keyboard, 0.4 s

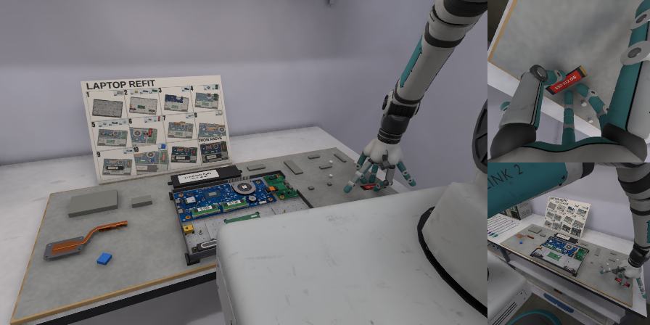R 424 475 691, 0 100 0, -22 0 98, 28, tips 0 -22 146, 112 -37 129, 13 17 146, -13 18 146, -111 -36 131. Base. Camera 501, 3 52 85, 100 -5 0

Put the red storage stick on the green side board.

> x16 thumb 0 7 0 middle -4 -6 0 ring 5 -6 -1
